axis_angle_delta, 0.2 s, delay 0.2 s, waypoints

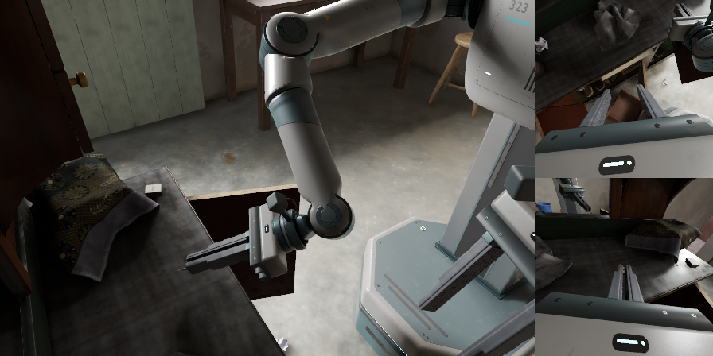R 789 -98 728, 81 -43 -40, -46 -89 1, 6. L 597 248 857, 40 -16 -90, -37 -93 0, 62. Camera 893 341 1268, -39 -68 -62, -86 50 0

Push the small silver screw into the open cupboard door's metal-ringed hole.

right position: -3.9 -3.9 2.2; rotation: 0.19 0.55 0.82 17.7; gripper: 0.0
left position: -0.4 -5.4 -2.3; rotation: -0.41 -0.29 -0.86 7.5; gripper: 5.3
